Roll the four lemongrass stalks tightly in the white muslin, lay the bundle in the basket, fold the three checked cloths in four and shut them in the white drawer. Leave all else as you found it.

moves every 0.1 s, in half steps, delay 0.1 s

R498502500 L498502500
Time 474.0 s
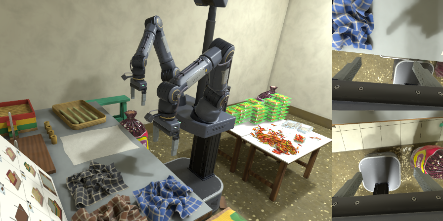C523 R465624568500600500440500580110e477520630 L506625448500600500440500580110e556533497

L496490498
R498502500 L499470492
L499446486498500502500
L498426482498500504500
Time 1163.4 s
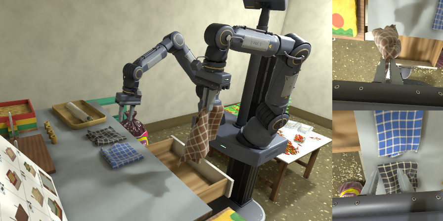C523 R457622495487599490422483440040e510536559 L540571425500600500440499580008e611522457

R470520415493500509500 L551492446
R470520417495500510500 L547492452
R469520419495500508500 L536492463
R470520417493500507500 L524494476
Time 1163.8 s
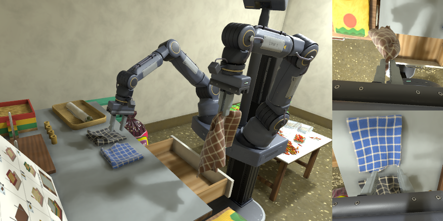C523 R451626477481597486423476441040e505545546 L550570414499600500440499580008e616522455

R469522419493500507500 L513498489
R471524423493500507500
R470536437495500506500
R471546449
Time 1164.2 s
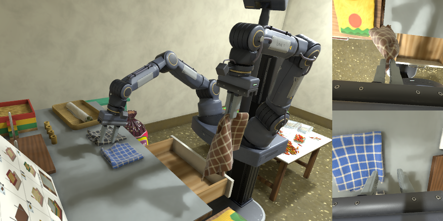C523 R444631460477596482424471442040e503557532 L553569410500600500440500580008e617522454

R477542468
R486530481
R493514493
hold
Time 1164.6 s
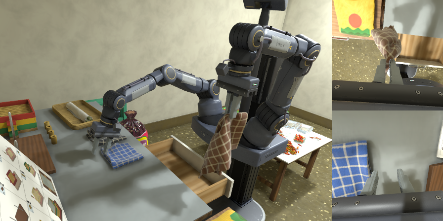C523 R439640451476595482424470442040e502571523 L553569410500600500440500580008e617522454

hold
R502498502
hold
hold
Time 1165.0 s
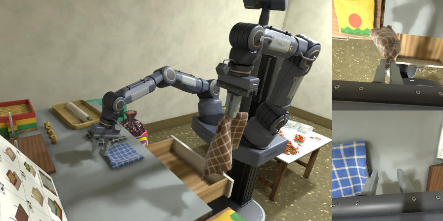C523 R439640451476595482424469442040e502572523 L553569410500600500440500580008e617522454

L500498502
R502498504 L498498504
hold
hold
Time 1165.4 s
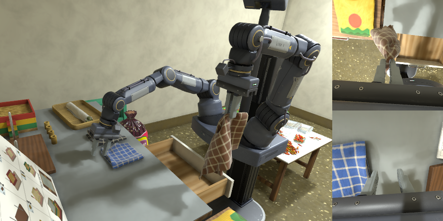C523 R439640451476595482424469442040e502571523 L553569410500600500440500580008e617522454

hold
hold
hold
hold
